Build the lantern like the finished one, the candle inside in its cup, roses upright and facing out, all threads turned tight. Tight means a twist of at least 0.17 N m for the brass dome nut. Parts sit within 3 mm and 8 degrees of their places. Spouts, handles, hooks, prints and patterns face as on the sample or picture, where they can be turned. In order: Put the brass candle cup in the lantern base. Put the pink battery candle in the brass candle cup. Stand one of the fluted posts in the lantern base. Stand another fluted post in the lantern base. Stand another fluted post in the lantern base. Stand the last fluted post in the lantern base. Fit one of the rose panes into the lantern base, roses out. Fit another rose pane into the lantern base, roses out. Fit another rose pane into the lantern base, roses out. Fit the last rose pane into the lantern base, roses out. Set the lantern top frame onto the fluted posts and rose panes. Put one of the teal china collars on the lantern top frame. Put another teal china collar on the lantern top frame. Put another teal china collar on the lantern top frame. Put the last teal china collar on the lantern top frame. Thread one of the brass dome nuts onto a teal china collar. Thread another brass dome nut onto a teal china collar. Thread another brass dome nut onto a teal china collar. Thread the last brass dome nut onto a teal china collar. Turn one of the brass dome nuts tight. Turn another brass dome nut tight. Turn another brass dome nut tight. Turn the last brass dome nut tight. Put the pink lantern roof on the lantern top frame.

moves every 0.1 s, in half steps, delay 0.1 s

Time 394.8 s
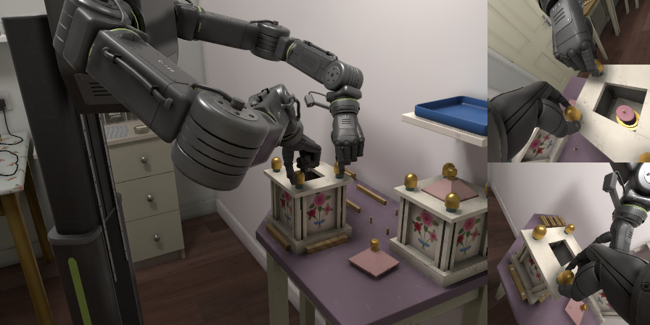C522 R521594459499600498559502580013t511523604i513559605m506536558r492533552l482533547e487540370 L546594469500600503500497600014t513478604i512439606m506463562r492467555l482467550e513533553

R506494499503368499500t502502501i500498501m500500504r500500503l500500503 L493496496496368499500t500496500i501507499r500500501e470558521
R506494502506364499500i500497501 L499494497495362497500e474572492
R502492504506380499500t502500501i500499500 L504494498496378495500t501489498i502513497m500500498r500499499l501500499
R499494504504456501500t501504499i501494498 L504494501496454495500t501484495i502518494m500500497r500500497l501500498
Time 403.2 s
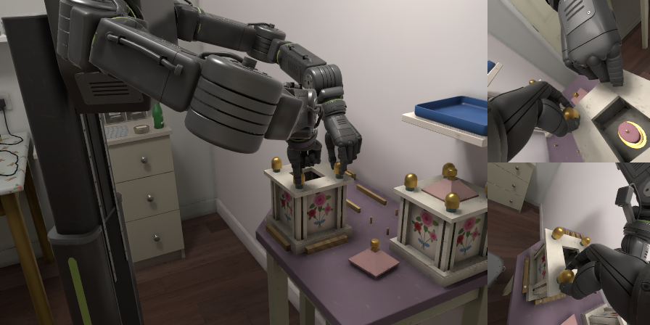C522 R521594458499600497536503593008t510526604i514557605m505536557r492534551l483534546e492529370 L545595469500600503475497597007t514474603i514444605m505464558r491466553l482467548e511535558

R501494503503644495500t501499500i500499500m500500501r500500501l500500501 L503494499494640501500t499500500i500499500m500500502r500500501l500500501
R502494504503598495500t501498500i500500499m500500502 L501494498493594503500t498501500i501499500m500500502
R503496502502510497500t501497500i500501499 L499494497494508501500t497502500i500499500l500500501
R500498500501430498500t501498500i500502500e504450476 L498496499497430501500e489486546
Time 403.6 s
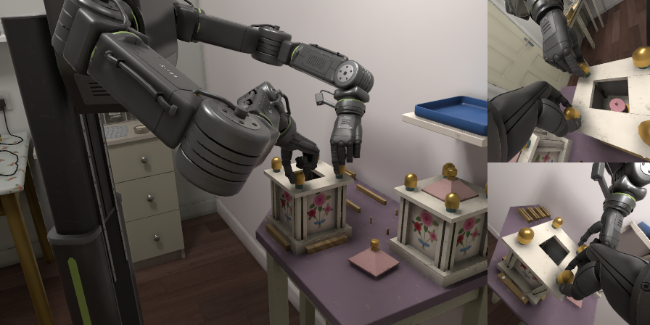C522 R521594459499600500586501551011t510524604i514558605m505536557r492534551l482534546e488543372 L546594469500600501539499592010t515476604i513442605m505464559r491466553l482467548e514536548

R496498499500384500500i500501500 L497498501500384500500
R496496499501370498500i500499500 L493498500498372499500e480492556
R501494498503368499500t501498500i500499500m500500501r500500501l500499501 L491496499496370499500
R508494498503370499500t502502501i499498501m500500505r500500504l500499504 L495496497494368498500t499499501i499500500m500500503r500500502l500500502
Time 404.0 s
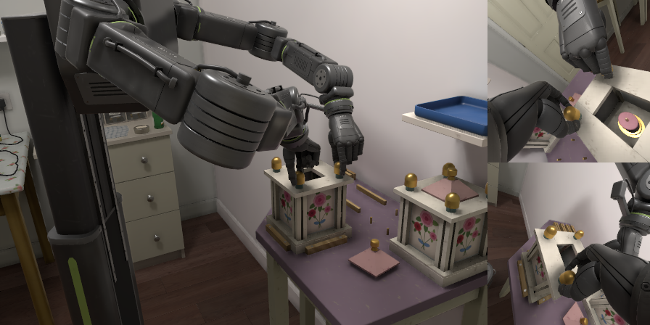C522 R520594459499600498540503592012t511523604i514559605m505536558r492534552l482534547e490533369 L545594470500600503479497598012t513477604i513441605m505464559r491466553l482467548e512533556

R509494501504366501500i499497501 L499494497495364497500t500496500i500506499
R502492504506388502500t501502500i499498500l500500502 L504494498496386495500t500489497i501514497m500499500r500499499l501500499
R498492506506466502500t501507498i501491498m500501499r500500499l500500499 L503494499498464496500t502482493i503521493m500500497r500500497
R496496502503550499500t501508497i502491497m500500497r500500497l501500498 L500496500498548499500
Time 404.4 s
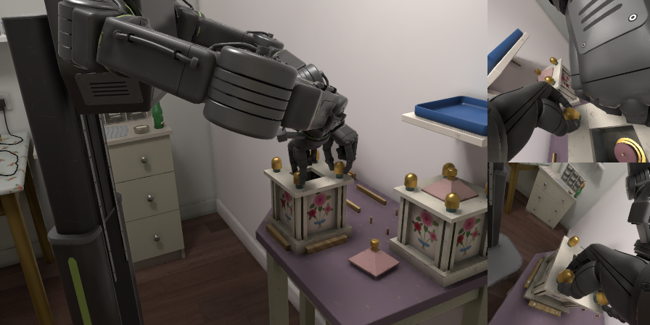C522 R522594458500600499473501596011t513523605i512558606m505536562r492534555l482533550e497527374 L545594469499600501422499562009t513475604i513443605m505463561r491466554l482467549e509541557

R494498501501604498500t501512496i502489496e468498462 L498496503500604500500t501480493i502518494m500500497r500500498l501500498
R493496503501624498500t501517494i502483494m500500497r500500498l501500498e451540461 L501496503498624499500m500500497r500500498
R495496504503630499500t503516494m500500497r500500498l500500498 L503496502497630501500r500500498l500500498
R498496503504636498500t504514496i502485496m500500498 L506494502496632499500t501486495i503516495
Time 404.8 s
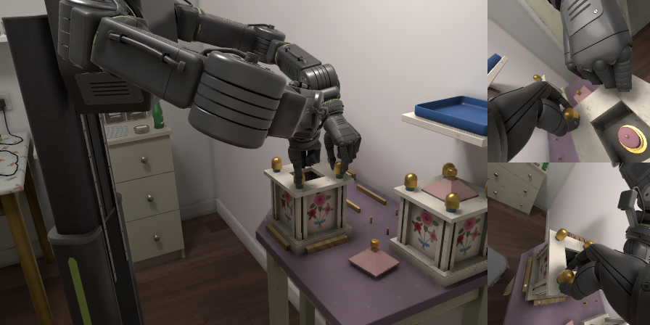C522 R521594458499600497525503597008t510526603i513557605m505536558r492534552l483533548e493528370 L545595469499600503465497594007t513473604i512444605m505463557r492466551l483467546e510535558

R501494503503640495500t502505499i501494499m500500501r499500500l500500501 L504494501494636501500t500494499i501506499m500500501r500499500l501500500
R502494501503636495500t502499500i501500500r500500501 L503494499493632500500t499500500i500499500r500500501l500500501
R502494501503564495500t501498500i500501500m500500502 L499494497493562500500t498501500
R502496501502476497500t501498500 L499496497496474499500t498502500i500499500l500500501e497494515
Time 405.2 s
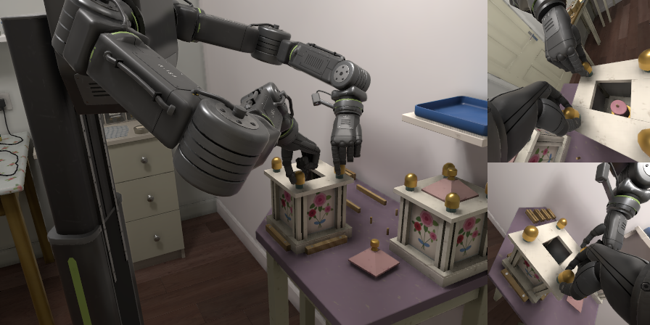C522 R521594459498600499584502554010t510525603i513558605m505536559r492534552l482533548e488543371 L545594470501600502536498593009t516475604i513442605m505464557r492466551l482467546e514535550

R499498502501406498500 L499496497498406499500t498502500i500498500
R497498501501376498500 L498496499500376500500t498501499e483480558
R498496499503368499500i500499500 L494496498497368501500t498501499e478502548
R504494498504368501500 L494496498496366499500t499502500i500501500m500500502r500500501l500500501
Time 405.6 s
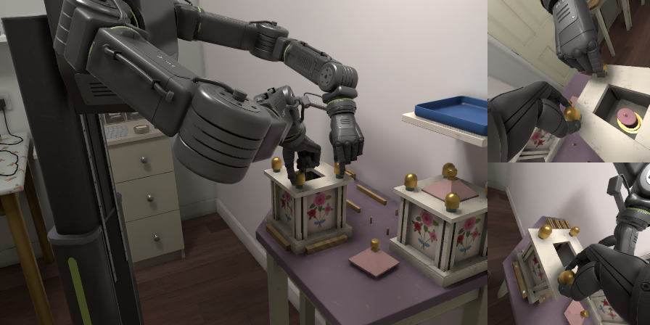C522 R521594459499600498550503587012t511524603i513559605m505536559r492534552l482533548e488538369 L546594470500600503490497599013t514477604i513440605m505463557r492467551l482467547e512533555

R507494500504366501500 L497496498494364498500t499503501i500501500m500500503r500500502
R505492503504362501500 L501496498495360497500t500503501m500500504r500499503l500500501
R501492506507390500500i500498499 L504494498496388495500m500500502r500500502l500500501e495544471
R497492505506432502500 L503494499496430495500t500501500m500500501l500500501
